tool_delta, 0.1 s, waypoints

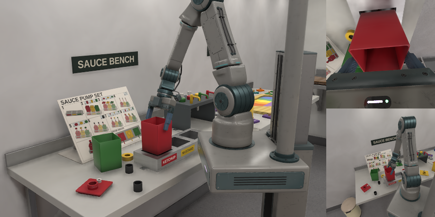R -33 395 1258, -27 91 -31, 75 0 -66, 96. Base. Camera 564, 0 25 97, 100 1 0

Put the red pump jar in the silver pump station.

R510500523501500500494
